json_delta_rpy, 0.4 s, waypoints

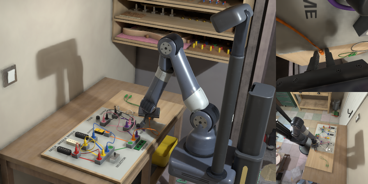R 403 -170 34, 22 -67 -70, 95 31 0, 20. Base. Camera -272 1505 1035, 37 -82 -43, -90 -43 5

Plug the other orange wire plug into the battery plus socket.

{"arm": {"position": {"x": -0.3, "y": -0.2, "z": -1.3}, "rotation": {"roll": 0.0, "pitch": 0.1, "yaw": 0.0}, "grip": 0.00}}
